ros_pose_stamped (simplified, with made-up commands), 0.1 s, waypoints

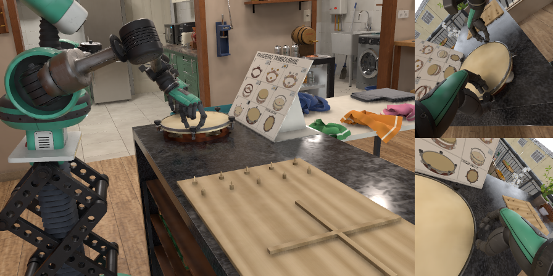R 461 -33 69, 3 -2 -100, 84 -53 4, 29, tips 16 25 124, 24 68 125, 6 70 125, -10 42 56, -22 42 51. L 435 240 70, 0 -3 -100, -42 91 -2, 29, tips 15 -24 124, 24 -69 126, 6 -67 125, -10 -41 57, -22 -41 51. Base. Camera 258 -1365 444, 18 94 -30, 98 -20 -6
right_pose: {position: {x: 0.4612, y: -0.0327, z: 0.0694}, orientation: {x: 0.876, y: 0.483, z: 0.008, w: 0.018}}
right_gripper: {position: 0.0291}
right_thumb: {thumb_x: 0.0157, thumb_y: 0.0248, thumb_z: 0.1240}
right_index: {index_x: 0.0237, index_y: 0.0679, index_z: 0.1247}
right_middle: {middle_x: 0.0063, middle_y: 0.0699, middle_z: 0.1251}
right_ring: {ring_x: -0.0103, ring_y: 0.0419, ring_z: 0.0563}
right_little: {little_x: -0.0220, little_y: 0.0415, little_z: 0.0508}
left_pose: {position: {x: 0.4355, y: 0.2402, z: 0.0697}, orientation: {x: 0.217, y: -0.976, z: 0.013, w: 0.002}}
left_gripper: {position: 0.0288}
left_thumb: {thumb_x: 0.0148, thumb_y: -0.0243, thumb_z: 0.1241}
left_index: {index_x: 0.0239, index_y: -0.0687, index_z: 0.1257}
left_middle: {middle_x: 0.0060, middle_y: -0.0674, middle_z: 0.1247}
left_ring: {ring_x: -0.0101, ring_y: -0.0411, ring_z: 0.0568}
left_little: {little_x: -0.0220, little_y: -0.0413, little_z: 0.0509}
base: {forward: 0.0000, left: 0.0000, turn_left: 0.000}

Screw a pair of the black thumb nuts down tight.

right_pose: {position: {x: 0.4617, y: -0.0349, z: 0.0700}, orientation: {x: 0.716, y: 0.698, z: 0.016, w: 0.018}}
right_gripper: {position: 0.0355}
right_thumb: {thumb_x: 0.0147, thumb_y: 0.0218, thumb_z: 0.1240}
right_index: {index_x: 0.0237, index_y: 0.0717, index_z: 0.1247}
right_middle: {middle_x: 0.0063, middle_y: 0.0716, middle_z: 0.1252}
right_ring: {ring_x: -0.0104, ring_y: 0.0405, ring_z: 0.0617}
right_little: {little_x: -0.0209, little_y: 0.0395, little_z: 0.0583}
left_pose: {position: {x: 0.4349, y: 0.2381, z: 0.0698}, orientation: {x: 0.473, y: -0.881, z: 0.012, w: -0.004}}
left_gripper: {position: 0.0370}
left_thumb: {thumb_x: 0.0148, thumb_y: -0.0213, thumb_z: 0.1241}
left_index: {index_x: 0.0237, index_y: -0.0726, index_z: 0.1257}
left_middle: {middle_x: 0.0060, middle_y: -0.0717, middle_z: 0.1252}
left_ring: {ring_x: -0.0102, ring_y: -0.0407, ring_z: 0.0622}
left_little: {little_x: -0.0209, little_y: -0.0393, little_z: 0.0584}
base: {forward: 0.0002, left: 0.0000, turn_left: 0.000}
